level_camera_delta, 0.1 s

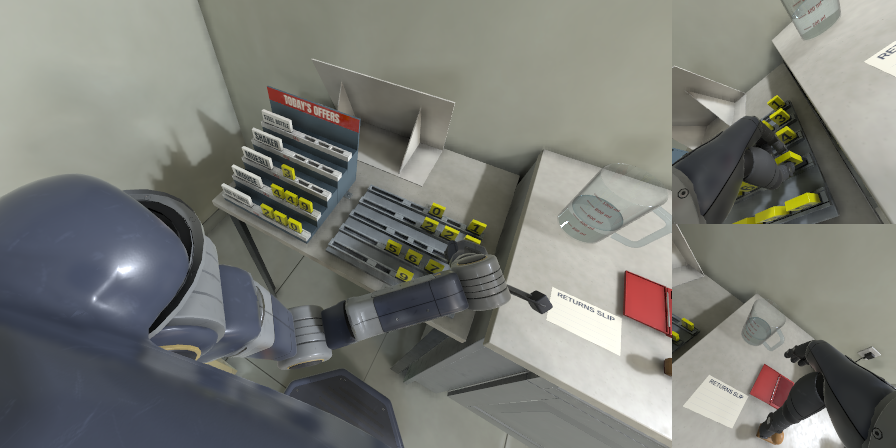R 542 352 158, 0 100 0, 53 0 85, 96, tips 15 -12 123, 21 106 124, 4 106 125, -13 107 122, -28 104 102. L 282 602 271, 2 100 4, -45 4 -89, 0, tips 15 -36 124, 16 -56 126, 7 -44 70, -10 -40 62, -21 -40 56. Base. Head 32 56. Camera 1471, 0 83 56, 100 0 0

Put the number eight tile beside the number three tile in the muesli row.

R500500500500500500500 L495467504t502490496i502512496m500500498r500500497l500500498 B500500500 E499500
